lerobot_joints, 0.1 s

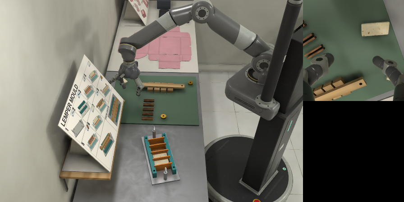R joints -28 51 17 75 -35 66 22, 587 415 92, 2 0 -100, 99 14 2, 76, tips 0 -51 176, 30 125 157, 0 49 178, -30 125 157. Torso joints 711. Base. Camera -472 1307 1269, 52 -52 -68, -72 -70 -2
{"j1.pos": -27.9, "j2.pos": 50.8, "j3.pos": 17.4, "j4.pos": 74.7, "j5.pos": -34.9, "j6.pos": 66.0, "j7.pos": 22.3, "grip.pos": 50, "thumb_x.pos": 0.0, "thumb_y.pos": -50.7, "thumb_z.pos": 175.8, "index_x.pos": 30.3, "index_y.pos": 124.6, "index_z.pos": 157.1, "middle_x.pos": 0.0, "middle_y.pos": 49.0, "middle_z.pos": 178.3, "ring_x.pos": -30.3, "ring_y.pos": 124.5, "ring_z.pos": 156.6, "t1.pos": 710.7, "forward.pos": 0.0, "left.pos": 0.0, "turn_left.pos": 0.0}

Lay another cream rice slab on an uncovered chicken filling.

{"j1.pos": -24.9, "j2.pos": 54.9, "j3.pos": 16.4, "j4.pos": 66.7, "j5.pos": -35.8, "j6.pos": 69.6, "j7.pos": 21.7, "grip.pos": 50, "thumb_x.pos": 0.0, "thumb_y.pos": -50.8, "thumb_z.pos": 175.8, "index_x.pos": 30.3, "index_y.pos": 124.2, "index_z.pos": 157.5, "middle_x.pos": 0.0, "middle_y.pos": 49.4, "middle_z.pos": 178.3, "ring_x.pos": -30.3, "ring_y.pos": 123.9, "ring_z.pos": 157.4, "t1.pos": 709.6, "forward.pos": 0.1, "left.pos": 0.0, "turn_left.pos": 0.0}
